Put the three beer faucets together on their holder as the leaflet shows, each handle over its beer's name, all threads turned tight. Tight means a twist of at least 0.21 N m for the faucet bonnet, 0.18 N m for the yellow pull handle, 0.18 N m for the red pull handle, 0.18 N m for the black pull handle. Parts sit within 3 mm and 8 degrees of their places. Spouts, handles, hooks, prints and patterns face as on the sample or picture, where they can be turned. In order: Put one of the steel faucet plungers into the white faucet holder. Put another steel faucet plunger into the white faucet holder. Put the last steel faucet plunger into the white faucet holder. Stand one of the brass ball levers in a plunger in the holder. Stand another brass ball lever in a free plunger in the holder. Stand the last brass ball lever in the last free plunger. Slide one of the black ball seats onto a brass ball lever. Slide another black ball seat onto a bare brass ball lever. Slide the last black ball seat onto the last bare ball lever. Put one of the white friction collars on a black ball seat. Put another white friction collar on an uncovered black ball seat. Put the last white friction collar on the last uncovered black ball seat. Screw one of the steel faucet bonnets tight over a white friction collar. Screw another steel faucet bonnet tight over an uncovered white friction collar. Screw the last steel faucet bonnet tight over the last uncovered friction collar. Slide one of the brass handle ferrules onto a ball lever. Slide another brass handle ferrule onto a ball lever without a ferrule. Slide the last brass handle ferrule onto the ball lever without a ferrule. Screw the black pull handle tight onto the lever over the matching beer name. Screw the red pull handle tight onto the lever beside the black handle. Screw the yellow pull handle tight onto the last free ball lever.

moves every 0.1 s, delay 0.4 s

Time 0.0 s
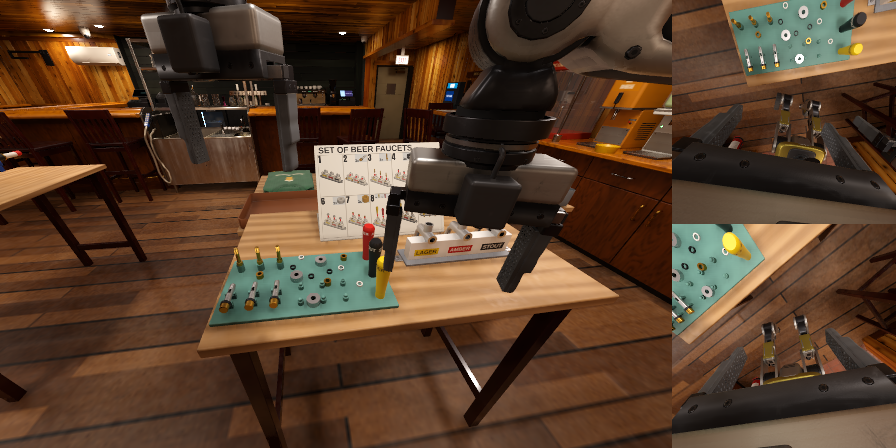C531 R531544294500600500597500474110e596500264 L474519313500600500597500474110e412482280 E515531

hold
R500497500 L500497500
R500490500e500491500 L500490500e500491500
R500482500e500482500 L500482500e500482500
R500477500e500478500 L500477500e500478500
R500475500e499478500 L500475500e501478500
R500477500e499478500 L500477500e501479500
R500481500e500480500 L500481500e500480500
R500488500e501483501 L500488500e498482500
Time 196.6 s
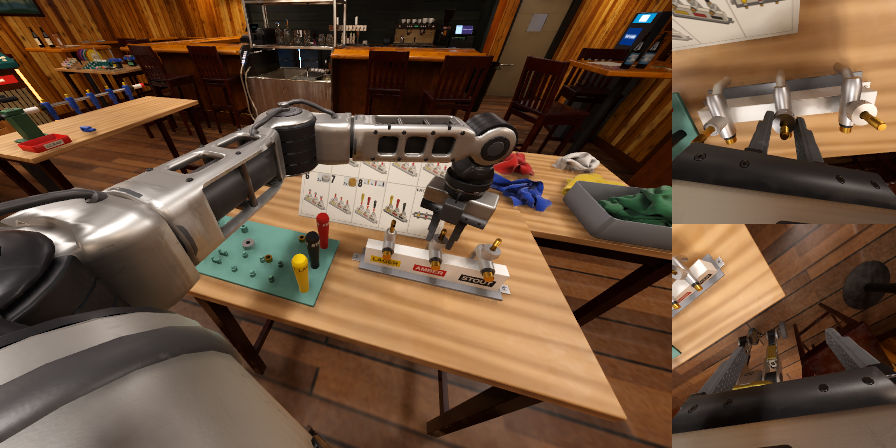C542 R606538256500600500582500443110e619511191 L555586330500600500575500433029e483532330 E534542

L500500500500552500500
L500500500500552500500
L500500500500552500500
L500500500500552500500
L500500500500552500500e502498500
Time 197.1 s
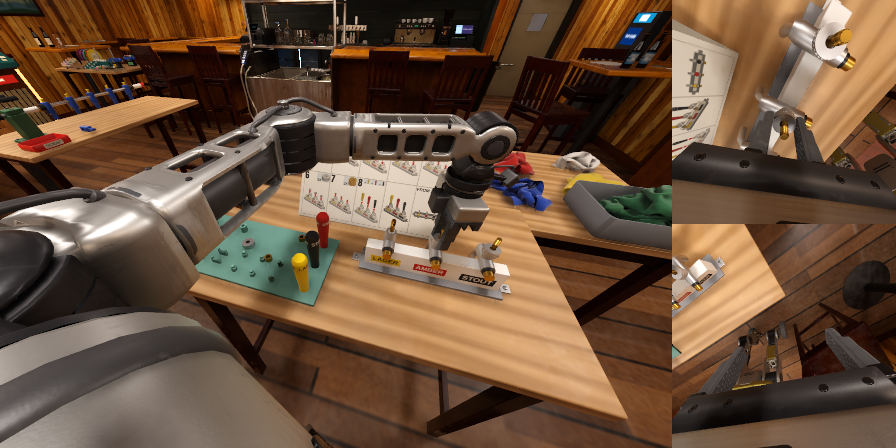C542 R606538256500600500582500443110e619511191 L555586330500600500486500401029e483532330 E534542

L500500500500552500500
L500500500500552500500
L500500499500552500500
L500500499500552500500e501498500
L500500499500552500500
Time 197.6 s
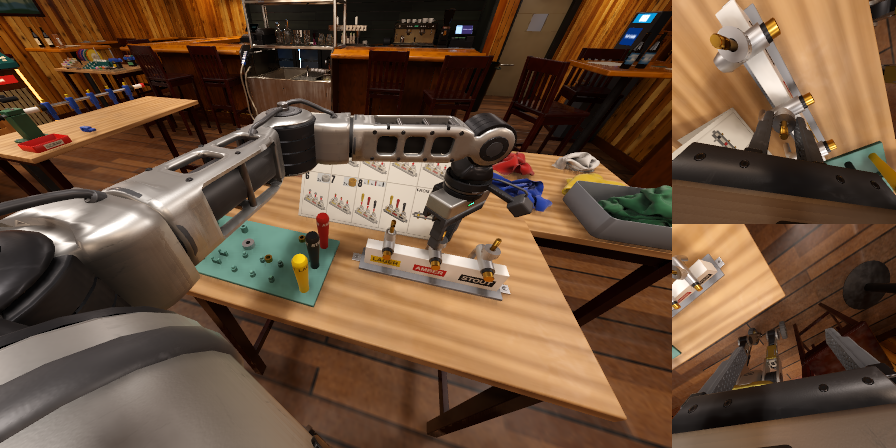C542 R606539256500600500582500443110e619511191 L555587330500600500410500457029e483532330 E534542

L500500500500552500500
L500500500500552500500
L500500500500552500500e501498500
L500500500500548500500
L500500500500530500500
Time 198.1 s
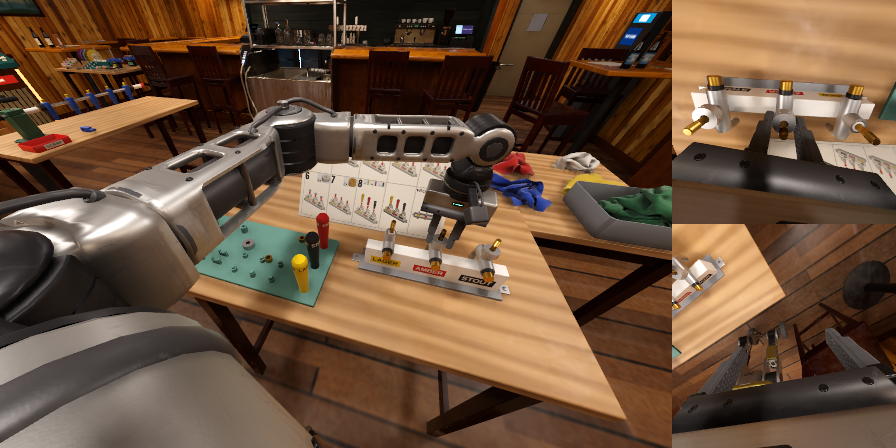C542 R606539256500600500582500443110e619511191 L555587330500600500414500552029e483532330 E534542

hold
hold
L500500500500500500500
L500500500500500500510
L500500500500500500509
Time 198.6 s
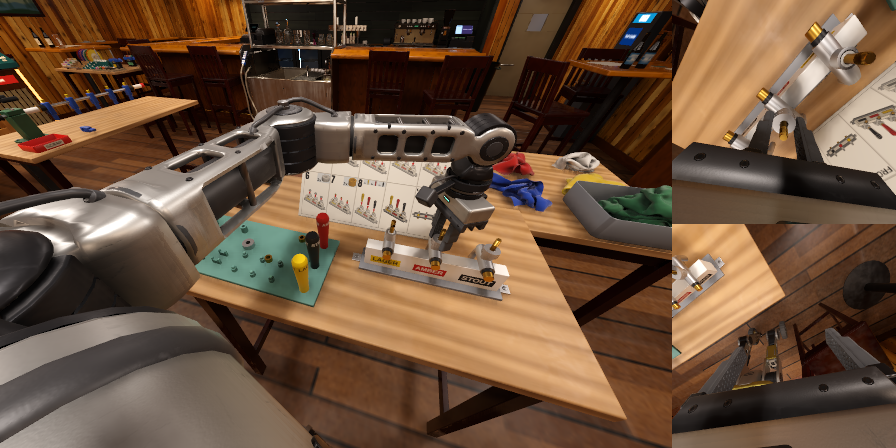C542 R606539256500600500582500443110e619511191 L556587330500600500482500598029e483532330 E534542

hold
hold
L500500500500496500500
L500500500500478500500
L500500500500459500500e501499500
L500500500500450500500
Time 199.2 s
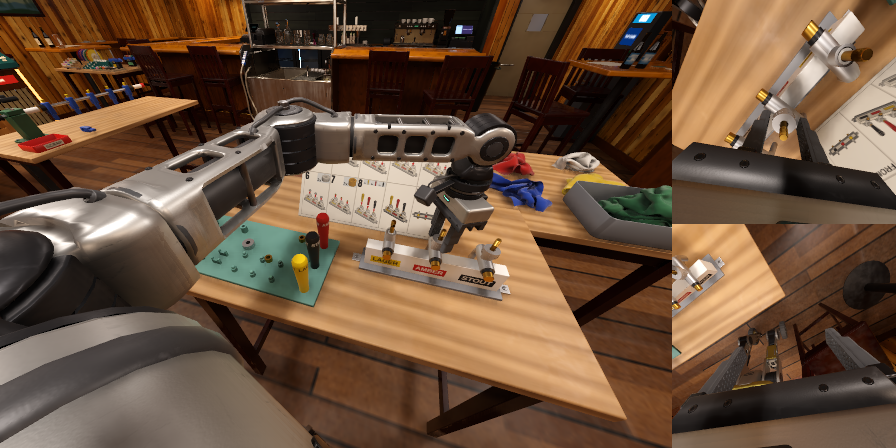C542 R606539256500600500582500443110e619511191 L556587330500600500483500599038e483532330 E534542

L500500500500448500500
L500501500500448500500e501499500
L500500500500448500500
L500500500500448500500
L499500500500448500500
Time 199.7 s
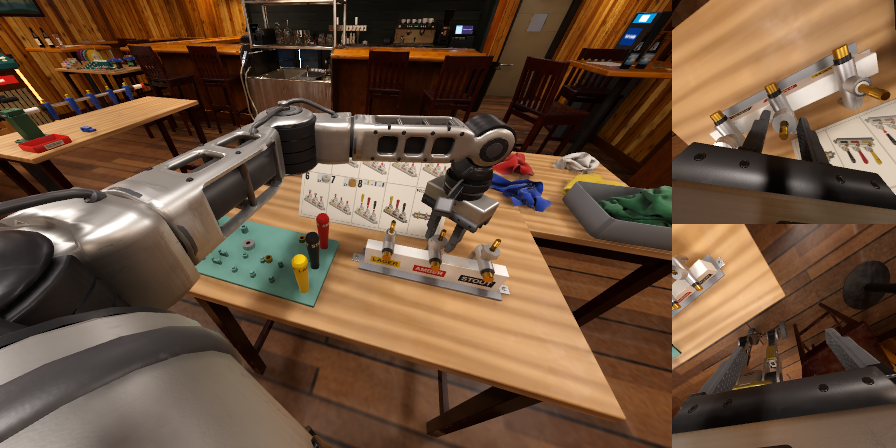C542 R606539256500600500582500443110e619511191 L556587330500600500436500577038e483532330 E534542

L500500500500448500500e501499500
L500500500500449500500
L500500500500449500500
L500500500499448500500e501499500
L500500500499448500500
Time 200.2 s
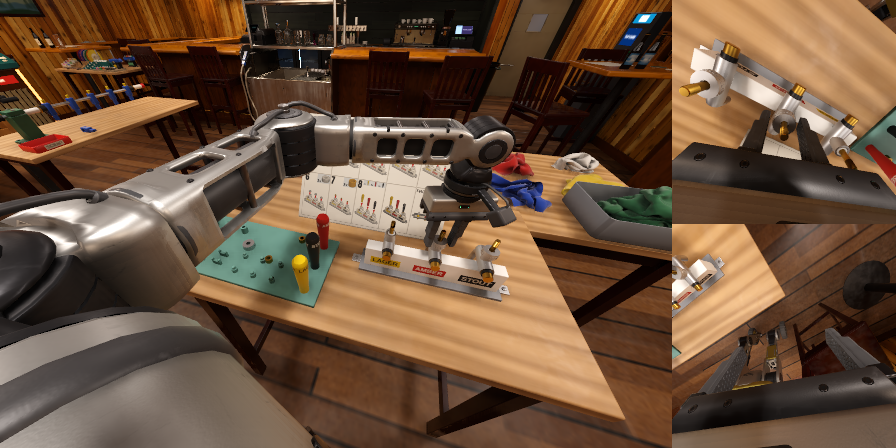C542 R606539256500600500582500443110e619512191 L555587330500600500402500480038e483533330 E534542

L500500500500448500500
L500500500500448500500
L500500500500448500500e501498500
L500500500500448500500
L500500500500448500500
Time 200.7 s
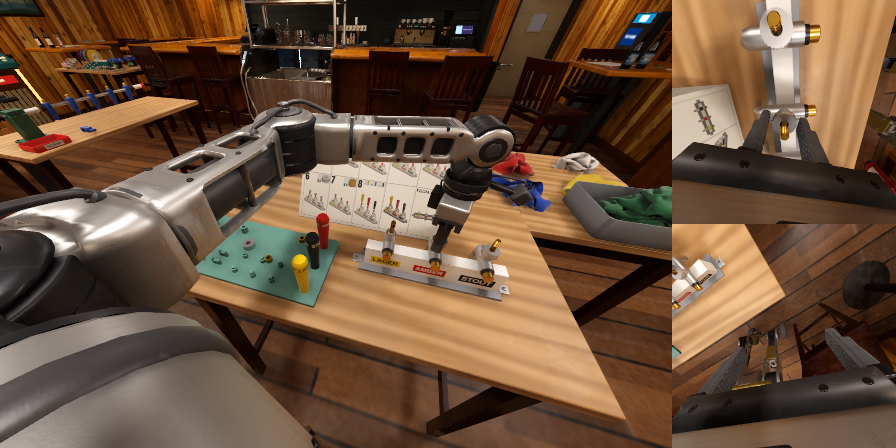C542 R606539256500600500582500443110e619511191 L556587330500600500453500412038e483533330 E534542

L500500500500448500500
L500500500500448500500e501498500
L500500500500448500500
L500500500500448500500
L500500500500448500500
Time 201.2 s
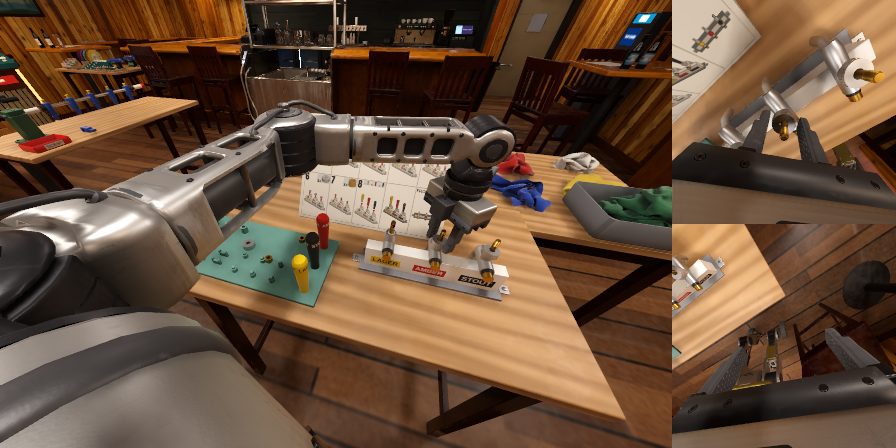C542 R606539256500600500582500443110e619511191 L556587330500600500548500412038e483533330 E534542

L500500500500449500500e499499500
L500500500500449500500
L500500500500448500500
L500500499500448500500e500500500
L500500500500452499500
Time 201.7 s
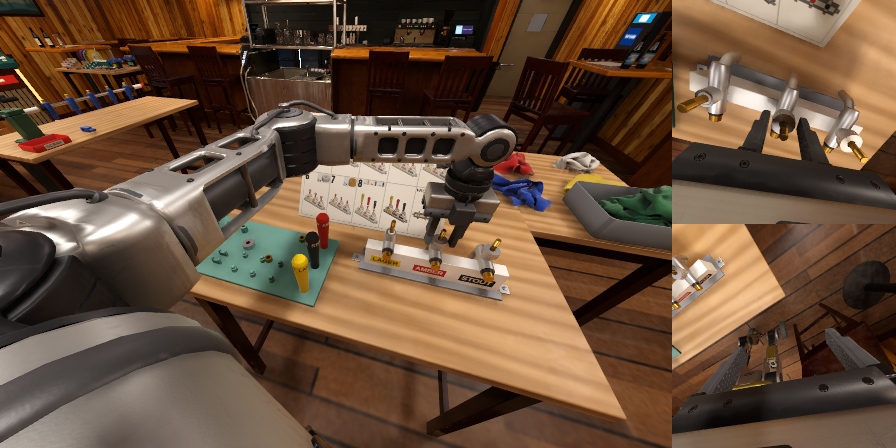C542 R606539256500600500582500443110e619511191 L556587330500600500600500492038e484533330 E534542

L500500500500470499500
L499500500500489500500
hold
L500500500500500500462
hold
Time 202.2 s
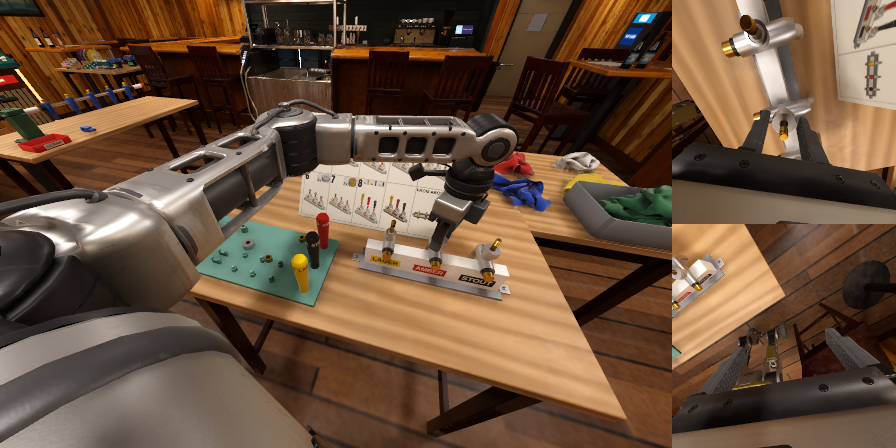C542 R606539256500600500582500443110e619511191 L556587330500600500564500577038e483533330 E534542

hold
hold
L500500500500504500500
L500500500500522500500
L500500500500542500500e501498500
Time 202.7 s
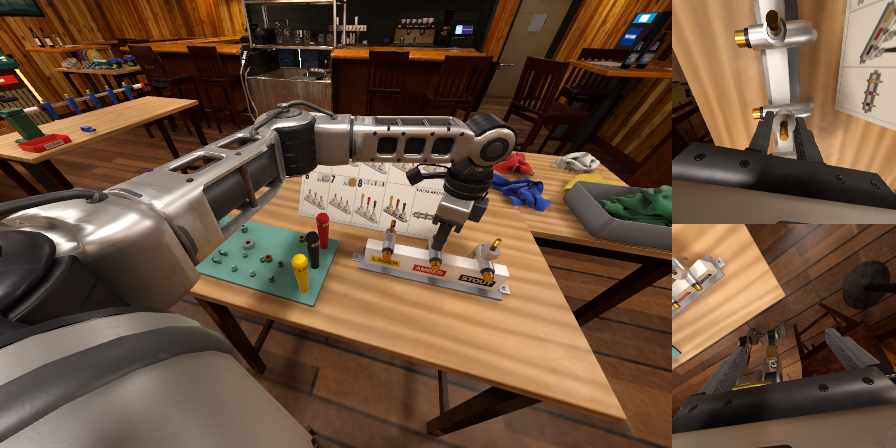C542 R606539256500600500582500443110e619511191 L556587330500600500556500583029e483533330 E534542

L500500500500550500500
L500500500500552500500
L500500500500552500500
L500500500500552500500e502498500
L500500500500552500500
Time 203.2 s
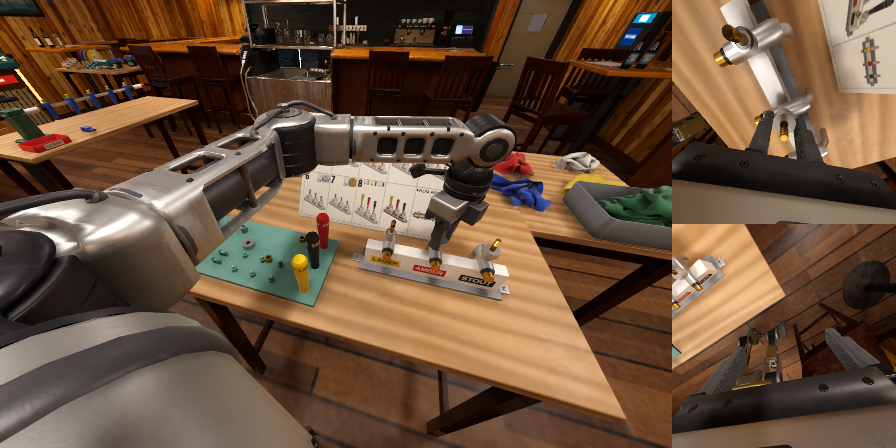C542 R606539256500600500582500443110e619511191 L556587330500600500585500552029e483533330 E534542

L500500500500552500500
L500500500500552500500e501498500
L500500500500552500500
L500500500500552500500
L500500500500552500500
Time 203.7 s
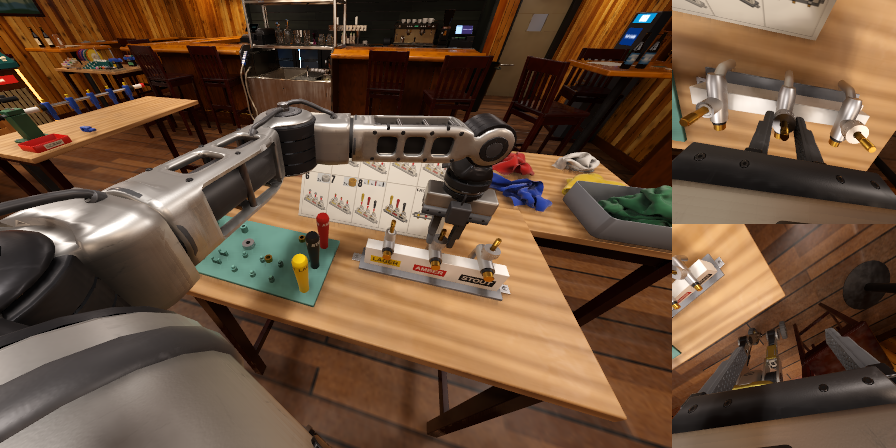C542 R606539256500600500582500443110e619511191 L555587330500600500591500458029e483533330 E534542

L500500500500552500500e500498500
L500500500500552500500
L500500500500552500500
L500500500500552500500
L500500500500552500500e500498500
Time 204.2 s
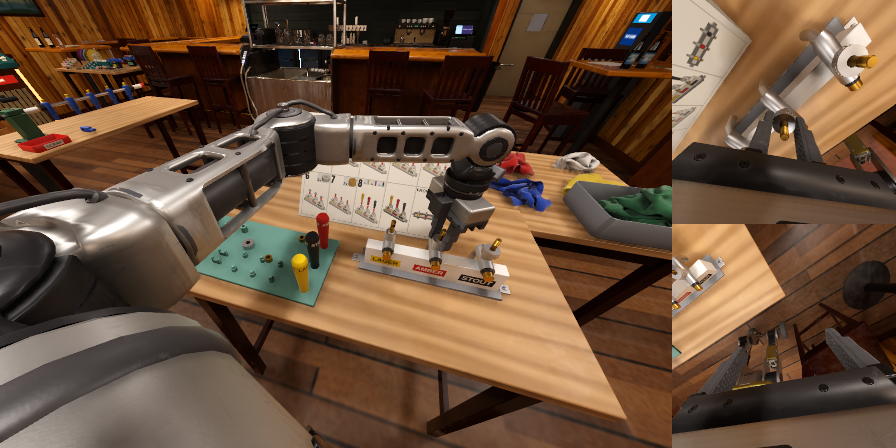C542 R606539256500600500582500443110e619511191 L555587330500600500515500401029e483533330 E534542

L500500500500552500500
L500500500500552500500
L500500500500552500500
L500500500500552500500e501498500
L500500500500552500500
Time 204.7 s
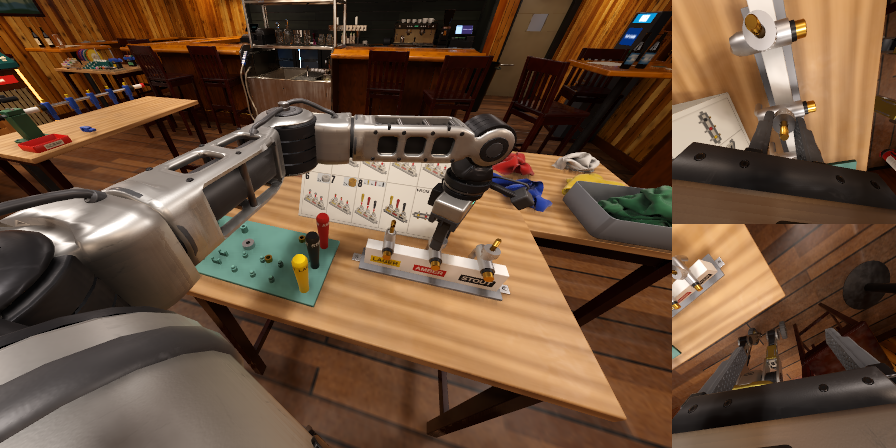C542 R606539256500600500582500443110e619511191 L555587330500600500426500433029e483532330 E534542

L500500500500552500500
L500500500500552500500e500500500
L500500500500552500500
L500500500500552500500
L500500500500552500500e499497501
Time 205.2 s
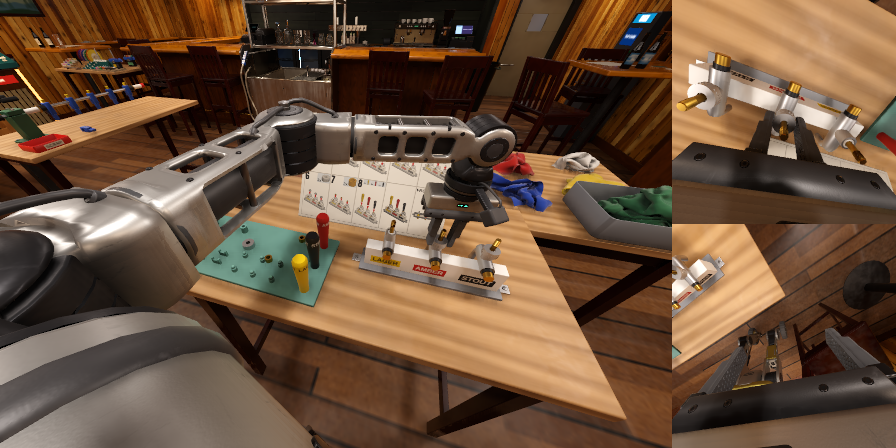C542 R606539256500600500582500443110e619511191 L555587330500600500403500525029e483532330 E534542

L500500500500548500500
L500500500500530500500
hold
hold
L500500500500500500500
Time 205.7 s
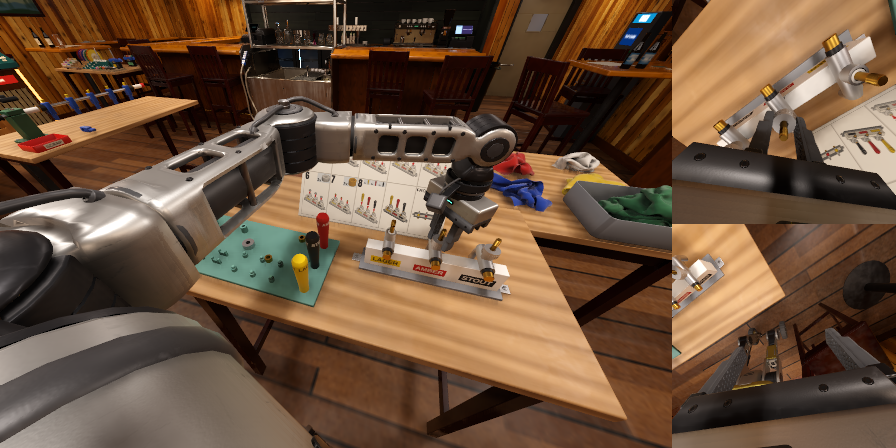C542 R606538256500600500582500443110e619511191 L556586330500600500466500594029e483531330 E534542

L500500500500500500510
L500500500500500500509
hold
hold
L500500500500496500500
L500500500500477500500
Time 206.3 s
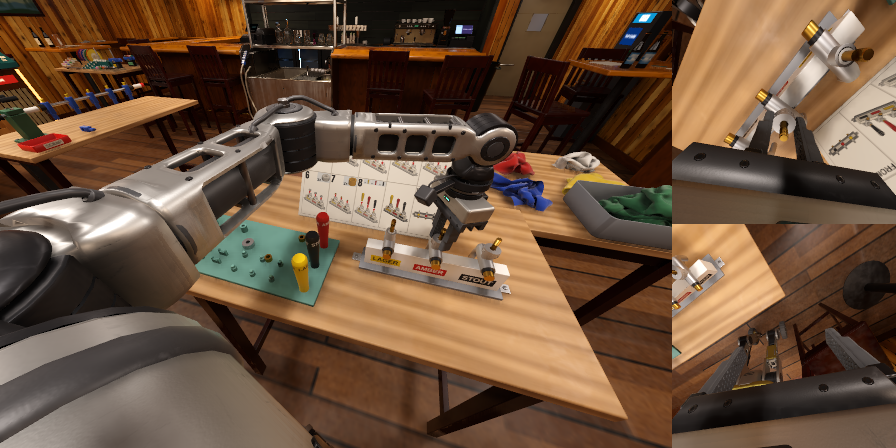C542 R606538256500600500582500443110e619511191 L556586330500600500483500599030e483531330 E534542

L500500500500457500500
L500500500500448500500e500499500
L500500500500446500500
L500500500500445500500
L500500500500445500500e500500500
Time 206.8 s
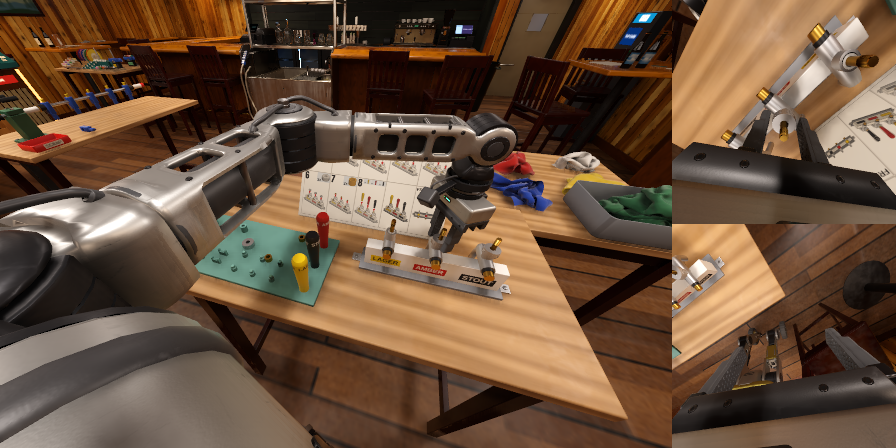C542 R606538256500600500582500443110e619511191 L555586330500600500469500595038e483532330 E534542

L500500500500445500500
L500500500500446500500
L500500500500446500500e500500500
L500500500500445500500
Re500501500 L500500500500445500500e499498500
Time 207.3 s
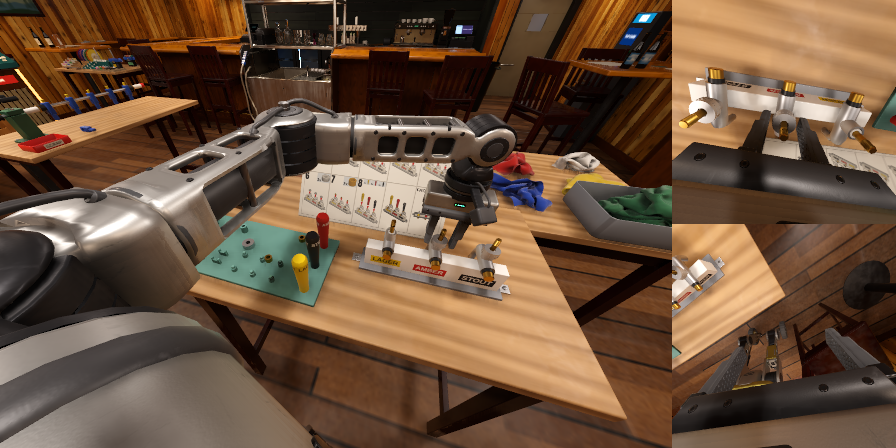C542 R606539256500600500582500443110e619511191 L555587330500600500401500513038e483532330 E534542

L500501500500446500500
L500500500500446500500
L500500500500445500500
L500500500500445500500e501498500
L500500500500446500500
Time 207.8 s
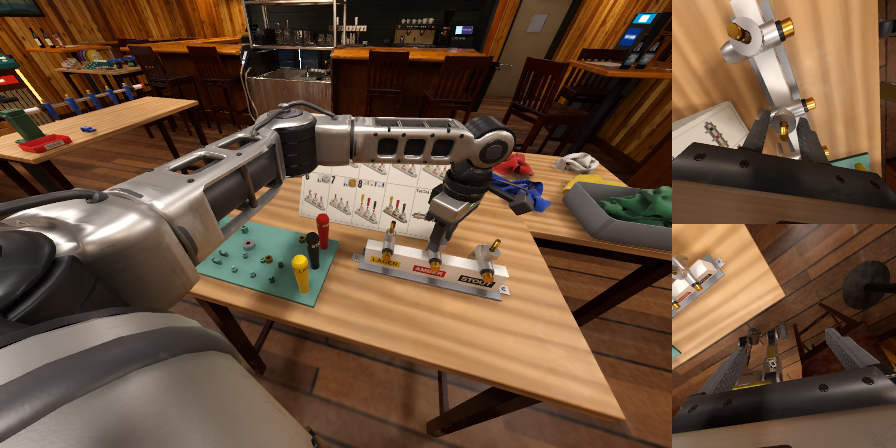C542 R606539256500600500582500443110e619512191 L556587330500600500430500428038e483532330 E534542

L500500500500446500500
L500500500500445500500
L500500500500445500500e501498500
L500500499500446500500
L500500500500446500500
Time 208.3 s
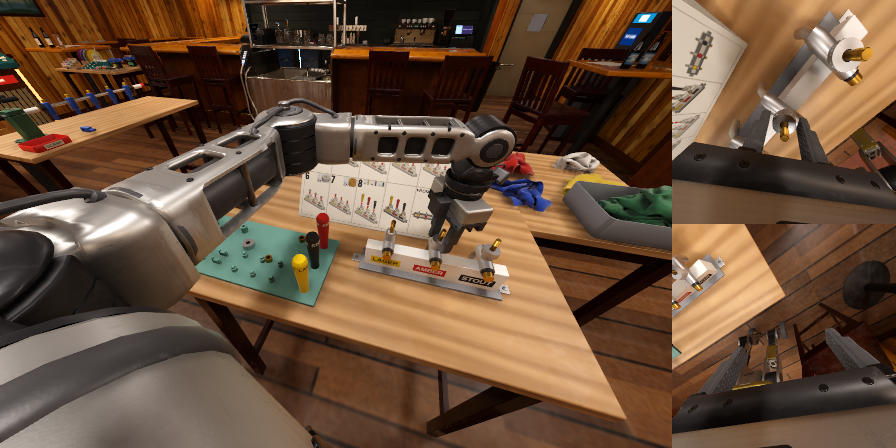C542 R606539256500600500582500443110e619511191 L556587330500600500526500403038e483532330 E534542

L500500500500446500500
L500500500500445500500e500500500
L500500500500445500500
L500500500500446500500
L500500500500446500500e500500500
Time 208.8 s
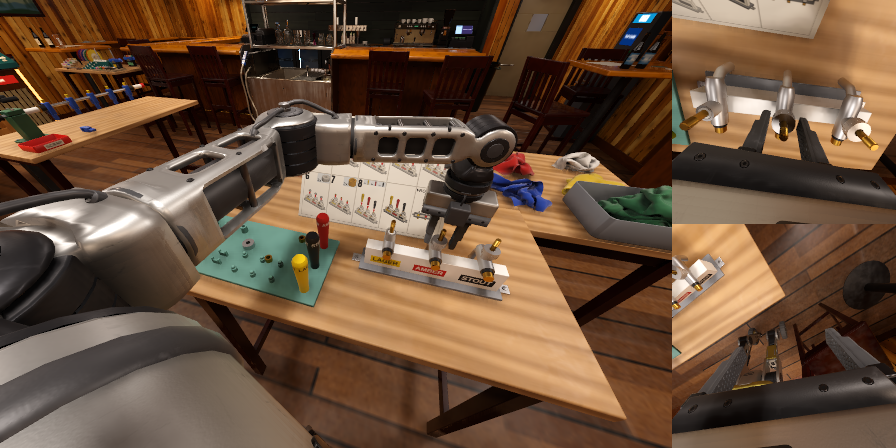C542 R606539256500600500582500443110e619511191 L556587330500600500596500473038e484533330 E534542

L500500500501445500500
L500500500501449500500e498497501
L500500500500469500500
L500499500500489500500
hold
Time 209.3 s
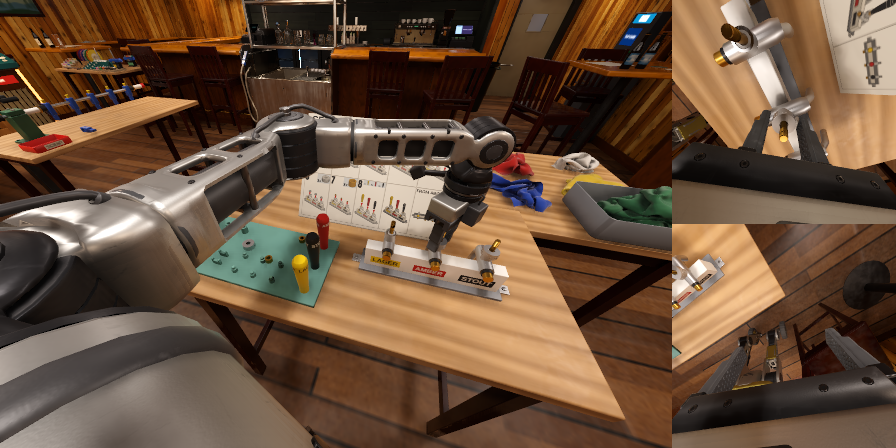C542 R606539256500600500582500443110e619512191 L556588330500600500573501569038e484534330 E534542

L500500500500500500462
hold
hold
hold
L500500500500504500500
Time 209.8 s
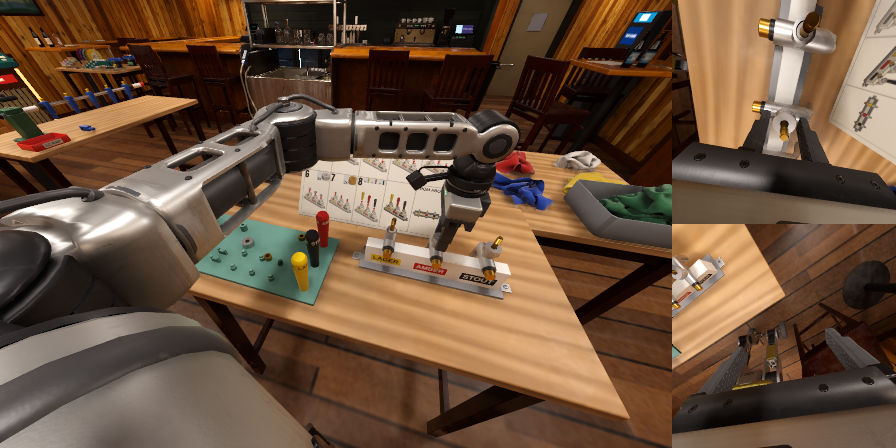C542 R606537256500600500582500443110e619511191 L556586329500600500532500595038e484531330 E534542

L500500500500522500500
L500501500500541500500
L500501500500550500500
L500501500500551500500e500499500
L500501500500551500500
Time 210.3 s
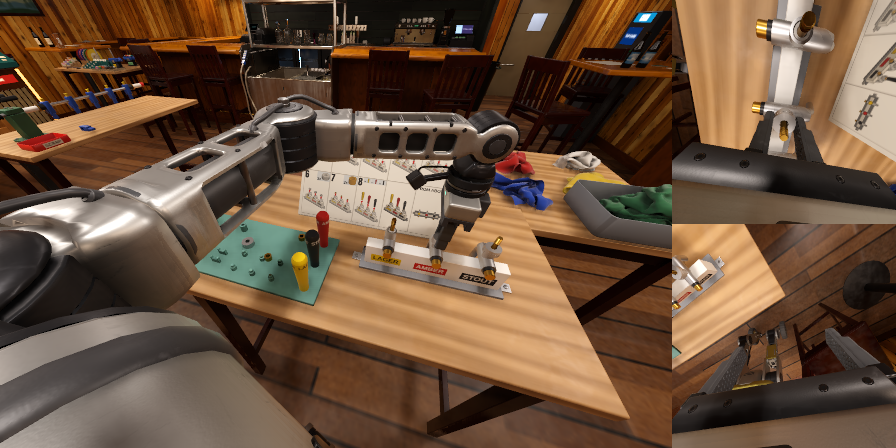C542 R606537256500600500582500443110e619511191 L556586330500600500545500589029e484531330 E534542

L500501500500552500500
L500501500500552500500
L500501500500551500500e501499500
L500501500500551500500
L500501500500552500500
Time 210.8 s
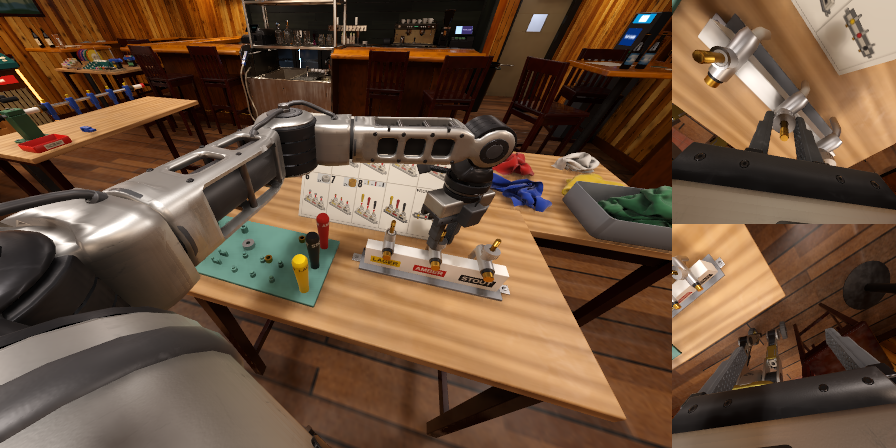C542 R606539256500600500582500443110e619511191 L556587330500600500597500524029e483533330 E534542

L500501500500552501500e500498500
L500501500500551501500
L500501500500551500500
L501501500500552500500
L501501500500552500500e500497500
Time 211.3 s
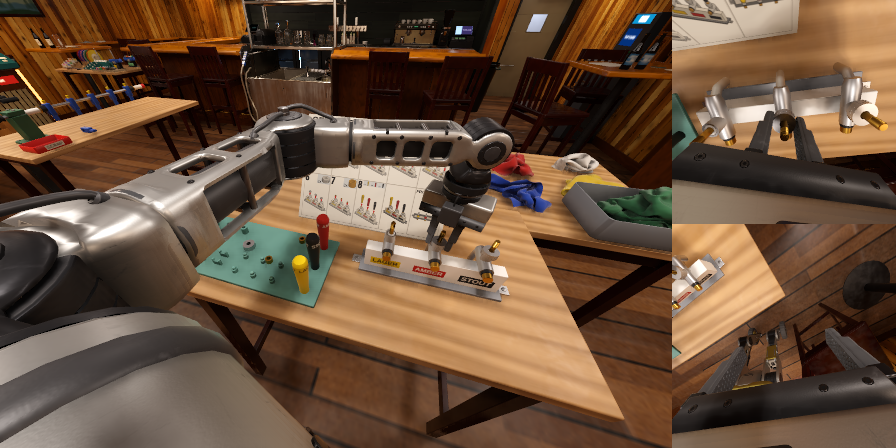C542 R606539256500600500582500443110e620512191 L555588330500600500574500433029e483534330 E534542

L501501500500552500500
L501501500500552500500
L501501500500551500500
L501501500500551500500
L500501500500552500500e500498500
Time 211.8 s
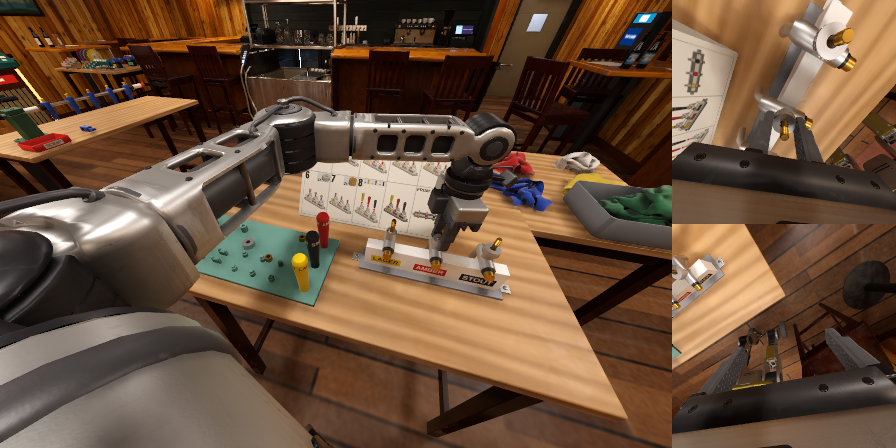C542 R606538256500600500582500443110e619511191 L556586330500600500486500401029e483532330 E534542

L500501500500552500500
L500501499500552500500
L500501499500552500500
L500501499500553500500e501498500
L500500500500554500500
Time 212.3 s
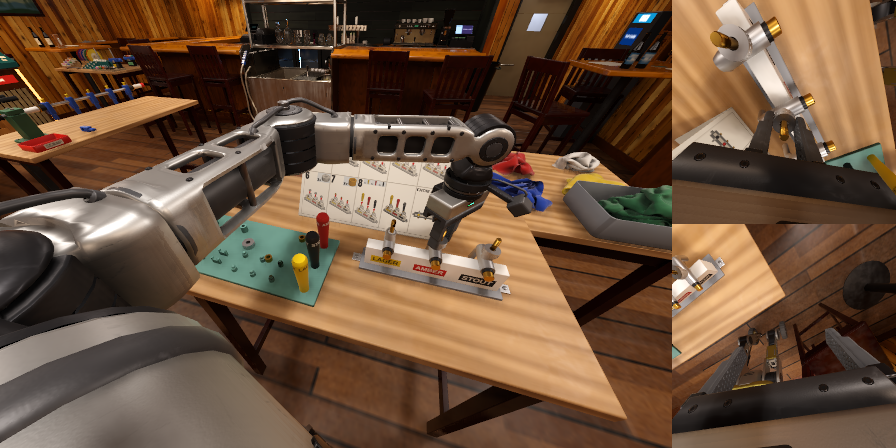C542 R606539256500600500582500443110e619512191 L555587330500600500410500456029e483532330 E534542

L500500500500550500500
L500500500500531500500
L500500500500512500500
hold
hold
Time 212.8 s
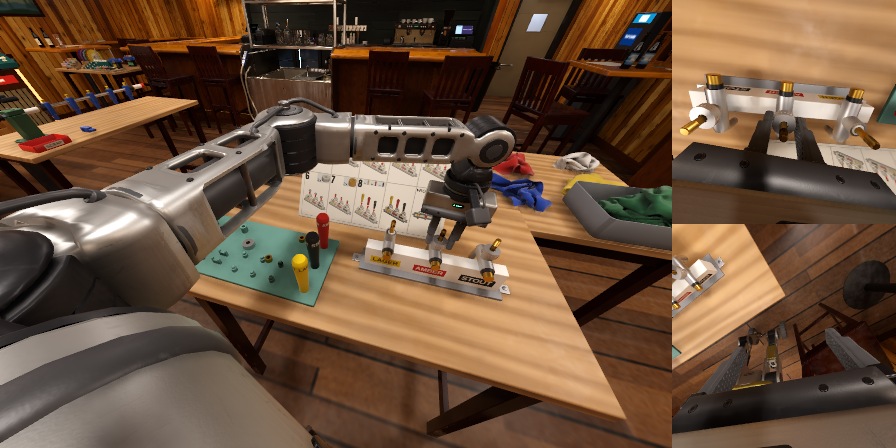C542 R606539256500600500582500443110e619511191 L555587330500600500412500548030e483532330 E534542

L501500500500508500500
L501500500500514500500
L500500500500511500500
hold
hold
